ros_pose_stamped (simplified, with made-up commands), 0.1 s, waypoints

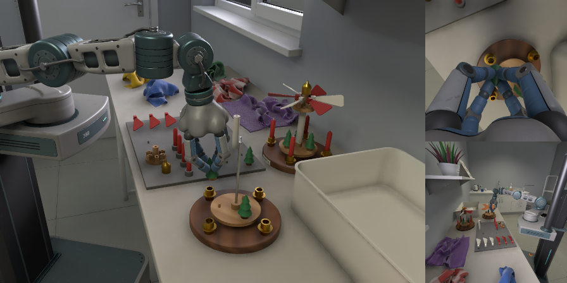R 547 -126 131, 14 9 -99, 81 -58 7, 11, tips 0 -15 157, 14 0 157, 0 14 157, -15 0 157. Base. Camera 683 -854 563, -16 88 -45, 98 19 3
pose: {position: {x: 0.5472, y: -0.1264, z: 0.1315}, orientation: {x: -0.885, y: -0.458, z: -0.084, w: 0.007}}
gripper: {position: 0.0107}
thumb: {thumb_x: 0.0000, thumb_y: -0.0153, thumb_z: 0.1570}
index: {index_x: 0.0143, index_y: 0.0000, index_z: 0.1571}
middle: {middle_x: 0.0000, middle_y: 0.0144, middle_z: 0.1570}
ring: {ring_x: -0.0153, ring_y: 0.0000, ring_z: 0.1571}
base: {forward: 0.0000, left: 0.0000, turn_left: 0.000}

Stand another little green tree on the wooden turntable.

pose: {position: {x: 0.5662, y: -0.1716, z: 0.1175}, orientation: {x: -0.881, y: -0.461, z: -0.101, w: -0.027}}
gripper: {position: 0.0000}
thumb: {thumb_x: 0.0000, thumb_y: -0.0084, thumb_z: 0.1538}
index: {index_x: 0.0028, index_y: 0.0000, index_z: 0.1512}
middle: {middle_x: 0.0000, middle_y: 0.0028, middle_z: 0.1512}
ring: {ring_x: -0.0033, ring_y: 0.0000, ring_z: 0.1509}
base: {forward: 0.0000, left: 0.0000, turn_left: 0.001}
